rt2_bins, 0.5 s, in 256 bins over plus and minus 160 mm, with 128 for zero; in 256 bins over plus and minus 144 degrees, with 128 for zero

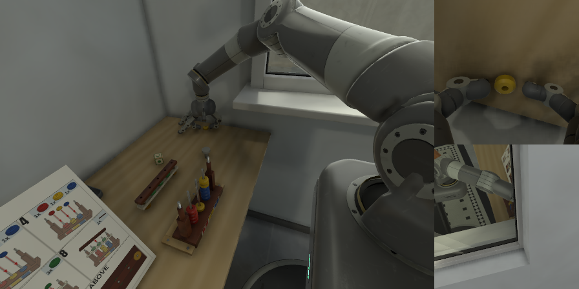R 642 -499 8, 11 -18 -98, 89 45 1, 39, tips 0 -33 158, 30 122 159, 0 30 160, -30 125 157. Base. Camera 216 230 511, 36 -72 -59, -91 -42 -5

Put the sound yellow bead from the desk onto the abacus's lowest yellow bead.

0 128 128 128 128 128 128 230 128 137 128 128 127 129 128 118 128 128 128 128 128 128 128
